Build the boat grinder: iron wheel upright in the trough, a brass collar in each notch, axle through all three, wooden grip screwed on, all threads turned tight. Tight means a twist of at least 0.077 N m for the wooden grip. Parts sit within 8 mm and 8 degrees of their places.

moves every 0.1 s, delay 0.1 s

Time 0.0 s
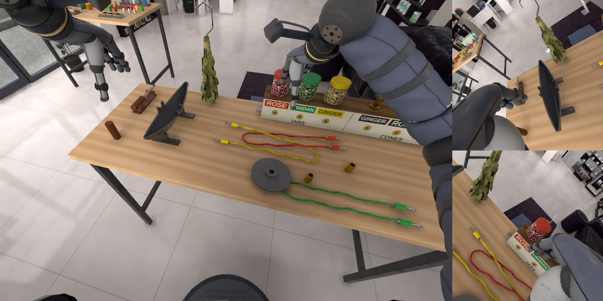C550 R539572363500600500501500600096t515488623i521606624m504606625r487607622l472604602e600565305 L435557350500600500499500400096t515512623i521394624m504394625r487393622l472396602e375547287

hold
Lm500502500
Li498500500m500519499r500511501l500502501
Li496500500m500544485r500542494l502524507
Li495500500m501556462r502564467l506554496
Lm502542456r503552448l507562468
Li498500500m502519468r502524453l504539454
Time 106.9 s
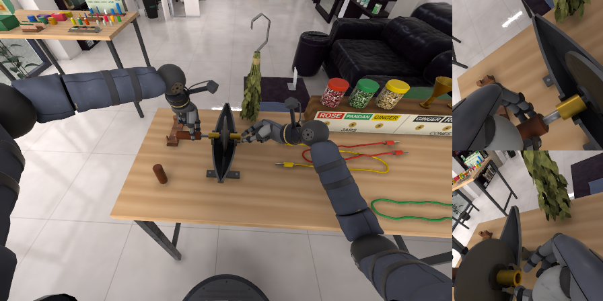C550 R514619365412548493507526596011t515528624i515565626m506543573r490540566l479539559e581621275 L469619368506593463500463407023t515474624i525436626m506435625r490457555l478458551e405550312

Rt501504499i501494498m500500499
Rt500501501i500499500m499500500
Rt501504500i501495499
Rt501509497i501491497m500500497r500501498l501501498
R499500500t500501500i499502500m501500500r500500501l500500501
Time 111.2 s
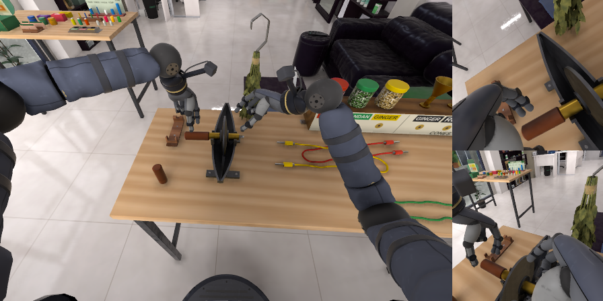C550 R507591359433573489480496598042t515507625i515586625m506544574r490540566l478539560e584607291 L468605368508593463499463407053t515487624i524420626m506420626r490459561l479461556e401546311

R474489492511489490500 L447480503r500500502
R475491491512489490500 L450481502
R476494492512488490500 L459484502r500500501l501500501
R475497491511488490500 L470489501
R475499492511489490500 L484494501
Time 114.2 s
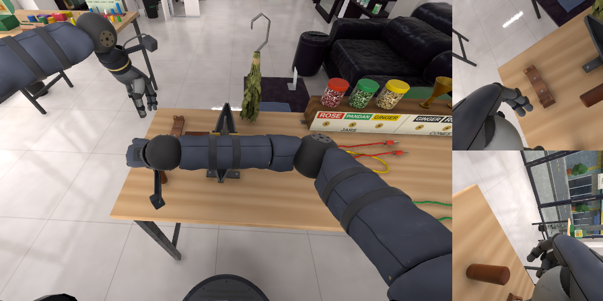C550 R442617338503582557400500505042t515507625i515586625m506544574r490540566l478539560e544581314 L437593370508592462499462407053t515488624i523419626m506419626r490460566l479461559e386542299

R501520499i500495500
R500522500t500503500i500495500
R500518500t500503500i500495500
R500512500t500503500i500495500
R500507500t500503500i500495500
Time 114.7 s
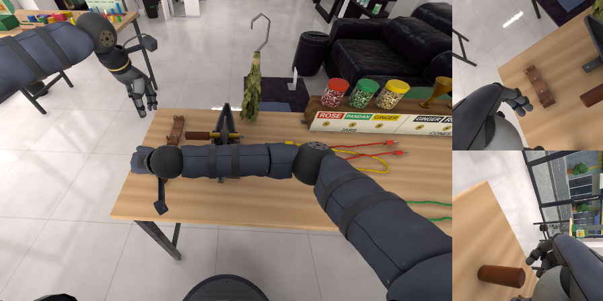C550 R442625338503582557400500505034t515512625i515578625m506544574r490540566l478539560e545585312 L437593370508592462499462407053t515488624i523419626m506419626r490460566l479461559e386542299

R500503500t500504500i500495500
Rt500504500i500495500
Rt500505500i500495500
Rt500505500i500495500
Rt500505500i500495500
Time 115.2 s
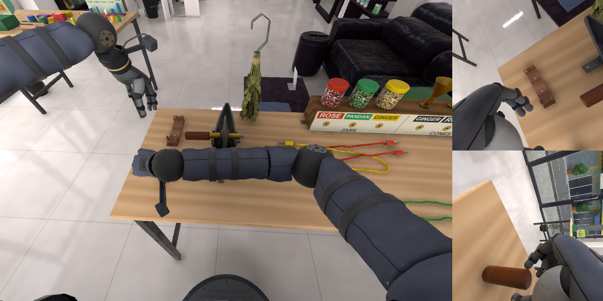C550 R442627338503582557400500505025t515517625i515571625m506543574r490540566l478539560e545586312 L437593370508592462499462407053t515488624i523419626m506419626r490460566l479461559e386542299

Rt500505500i500495500
Rt500505500i500495500
R500499500t500505500i500495500
R500496500t500502500i500498500
R500491500t500509498i501491497m500500499r500500499l501500499
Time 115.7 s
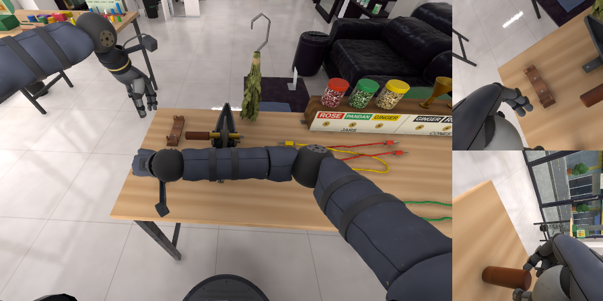C550 R442627338503582557400500505017t515523625i515566626m506543574r490540566l478539560e545586312 L437593370508592462499462407053t515488624i523419626m506419626r490460566l479461559e386542299

R500484499t501517495i502483494m500500497r500500497l501500497e500489505
R500478499t501523493i503479492
R501472500m500500497r500500497
R504466501499501501500i504479493m500500497r500500497l501501497e504475509 L500499500
R514461504496505505500m500500497r500500497e517470511
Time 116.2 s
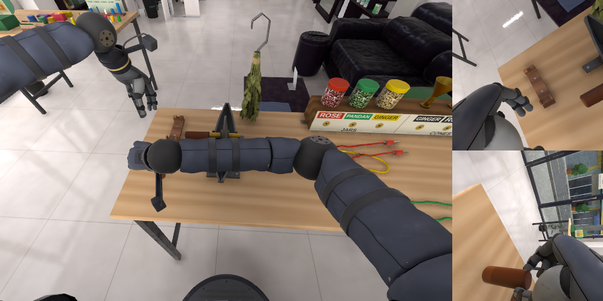C550 R442618337503582557400500505013t515525624i515564625m506544571r490540563l479539557e545581314 L437593370508592462499462407053t515488624i523419626m506419626r490460566l479461559e386542299

R525460507492509509500m500500497r500500497e527478508
R531462509490510511500t502521494i503478492m500500497r500500497l500500498
R533466510490511511500
R534471510490511511500i502478492m500500497r500501497l500500498
R533474509489511512500
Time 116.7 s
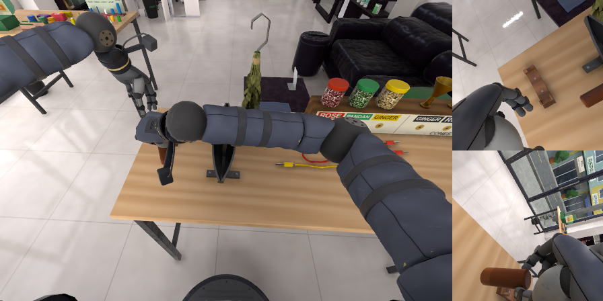C550 R454598341497589546403486520013t515526624i518564626m506544567r490540559l479540553e558572317 L437593370508592462499462407053t515488624i523419626m506419626r490460566l479461559e386542299

R532478509489511512500t503521494m500500497l500501499e530509493
R533482509489511511500e529512491
R534487509490511511500m500501498r499501499l500501499
R534490510490511511500
R533494509489511511500
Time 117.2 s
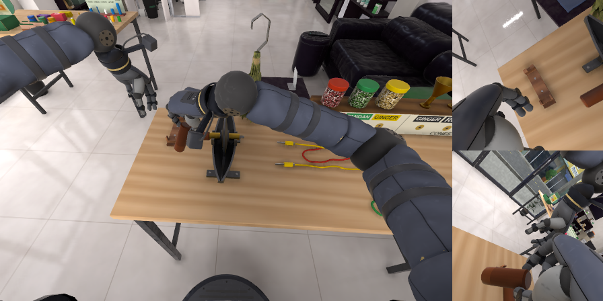C550 R472587345484594529414472544013t515526624i516564626m506544563r490541557l479541552e575576313 L437593370508592462499462407053t515488624i523419626m506419626r490460566l479461559e386542299

R533496509489511511500r500502499l500501500 L502501499
R533498509490511512500 L513504499
R533500509490511512500 L526509498e511497509
R534501509490511511500 L540514498
R534500509489511511500 L548516497
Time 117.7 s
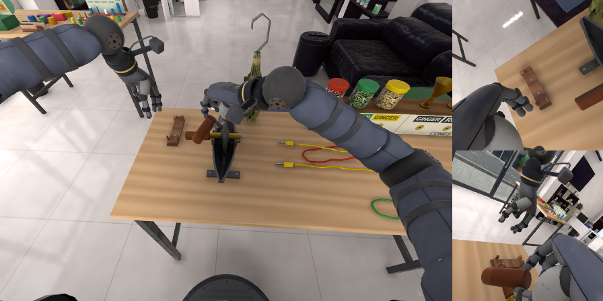C550 R487585349470594517431466564014t515526624i516564626m506545563r490543556l478542551e591582305 L441594370508592462499462407053t515488624i523419626m506419626r490460566l479461559e389542301

R534501509489511512500 L552517497
R533502509490511512500 L551518497
R533503509490511511500 L550520497e530505518
R533505508490511511500 L546522497
R534510508489511511500 L530523498
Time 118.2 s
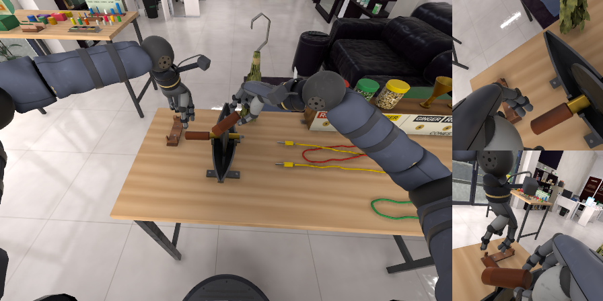C550 R506586354451587506455469584014t515526624i516564626m506545563r490543556l478542551e604587294 L469605368508592462499462408053t515488624i523419626m506419626r490460566l479461559e403545311

R534514508489511511500 L512522499
R533518509490511512500 L501513500
R532523508490511512500e518506473
R532530507489511511500e516506473 L499500500
R533535508490511511500t504521494e512507474
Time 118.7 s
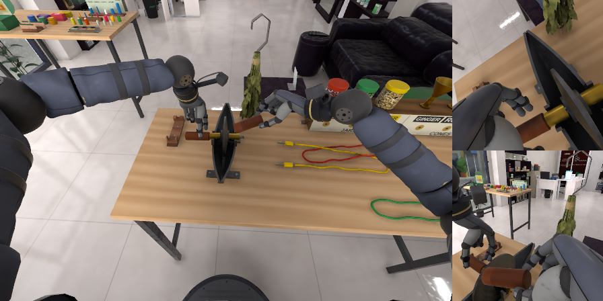C550 R524594359434575502480480596014t515526624i516564626m506545563r490543556l478542551e614590280 L477614368508592462499462408053t515488624i523419626m506419626r490460566l479461559e409549314

R534539508490512512500
R531540507490511511500
R516537507491509509500
R501531506493507507500
R490520504496504504500
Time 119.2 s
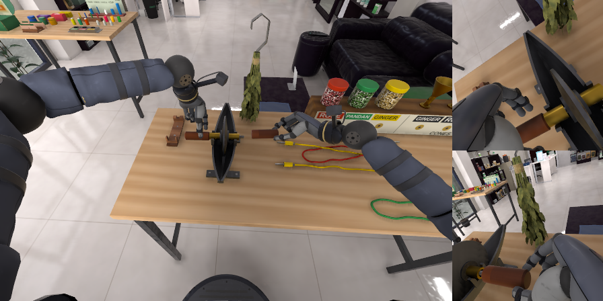C550 R539613363420560504502496600014t518525624i516564626m506545563r490543556l478542551e618595268 L477614368508592462499462407053t515488624i523419626m506419626r490460566l479461559e408549314

R487508502
R491502500
Rt500521494
hold
R500499500
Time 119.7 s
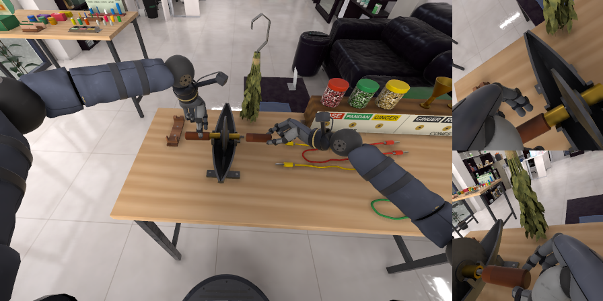C550 R535618364418558504505500600014t518525624i516564626m506545563r490543556l478542551e615599269 L477614368508592462499462407053t515488624i523419626m506419626r490460566l479461559e409549314

L500501500t500495501i500504500m500505500
L500509500t500495501i500505500
L500516500t500495500i500505500m500505500
L500516500t500496500i500506500m500505500
L500511500t500495500i500506500m500505500
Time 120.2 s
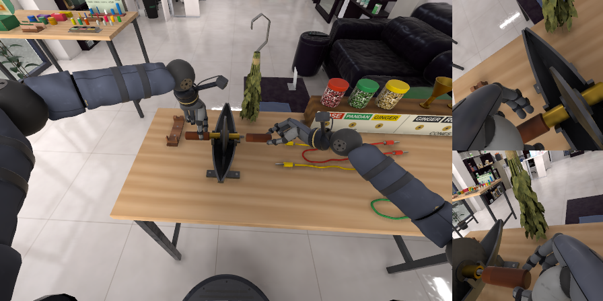C550 R535618364419558504505500600014t517525624i516564626m506545563r490543556l478542551e615599269 L477616368508592462499462407045t515484625i523423626m506424626r490460566l479461559e409551314

L500505499t500495500i500506500m500506500
Lt500495500i500506500m500506500
Lt500494500i500506500m500505500
L500500500t500495500i500507500m500506500
Lt500497500i500507500m500506500
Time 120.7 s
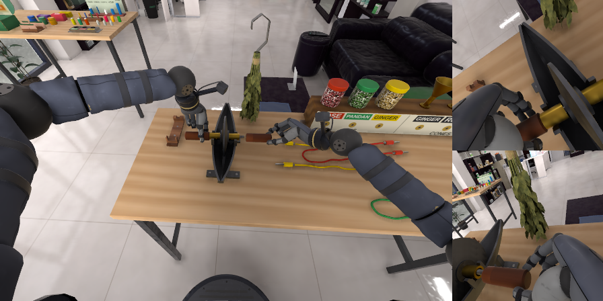C550 R535618364419558504505500600014t517525624i516564626m506545563r490543556l478542551e615599269 L477620368508592462499462407030t515477625i523432626m506432626r490460566l479461559e409552314

Lt500500499i500502499m500503499
Lt501483495i499508497m500506497r500500498l500500499
Lt503467489i498514495m500511494r500500497l500500497
Lt505458482i497519493m499517492
Lt505461483i497520492m499517492r500500497l501500497
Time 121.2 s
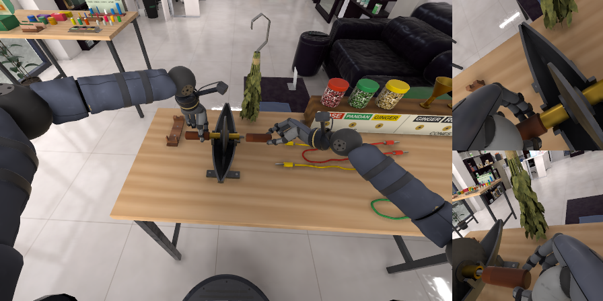C550 R535618364419558504505500600014t517525624i516564626m506545563r490543556l478542551e615599269 L477620368508592462499462408023t515474624i524436625m506436625r490460565l479461558e409552314

Li497521492m499518492r500500497l501499498
Ll501499498
Lr500500497l500500498
hold
Lr500500497l500500498
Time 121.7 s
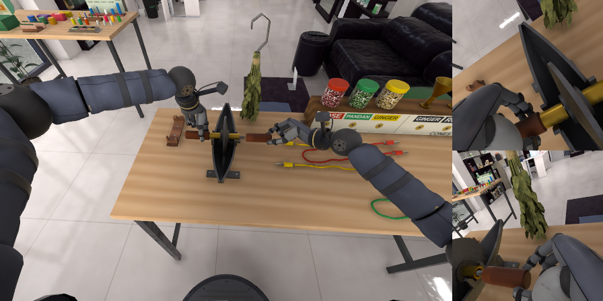C550 R535618364419558504505500600014t517525624i516564626m506545563r490543556l478542551e615599269 L477620368508592462499462407021t515472624i524436626m507436625r490460561l479460555e409552314

L500499501
hold
Lr500499498l500499499
hold
L500499500
R499500499500501500500 Lr499498499l500499499
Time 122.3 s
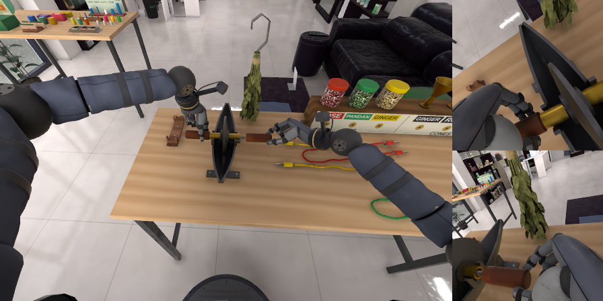C550 R535618364419558504505500600014t517525624i516564626m506545563r490543556l478542551e615599269 L477620368508592462499462407021t515472624i524436626m507436625r490460557l479459552e409552315

R498500499500502498500
R498499499500502497500
R498499500
hold
hold
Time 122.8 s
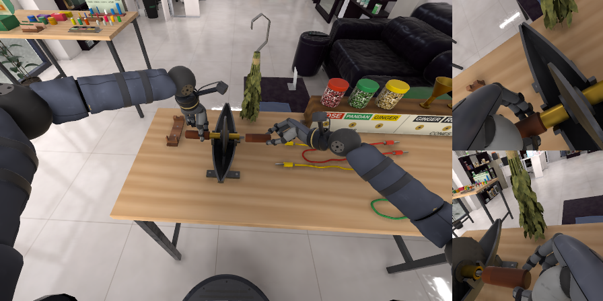C550 R534618364420560506508500600014t516525624i516564626m506545563r490543556l478542551e614599269 L477620368508592462499462407021t515472624i524436626m507436625r490458556l478458551e409552314

hold
R499499500499500500500
hold
R498500500 Lt506463483m498519491r500499499
R498500499
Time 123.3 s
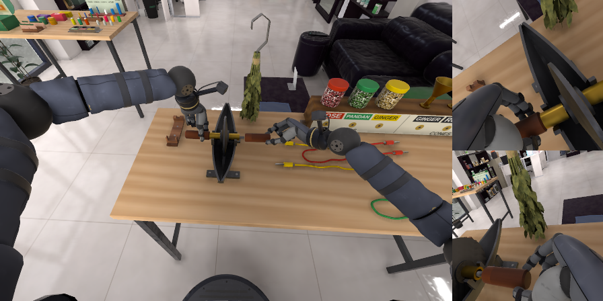C550 R534618364420560506508501600014t516525624i516564626m506545563r490543556l478542551e614599270 L477620368508592462499462407021t515472624i524436626m507436625r490458556l478458551e409552314

R498500499
R498500500
R498500500
R498500500
hold
